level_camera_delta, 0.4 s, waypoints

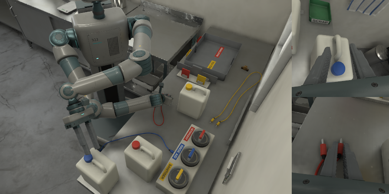R 144 1062 932, 37 64 67, 88 0 -48, 12. L -228 814 419, 35 65 -67, -50 -48 -72, 44. Base. Camera 1899, 0 75 66, 100 0 0

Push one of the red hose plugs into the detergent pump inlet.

R501481494500502499488 L499500500501501500500 B500500500
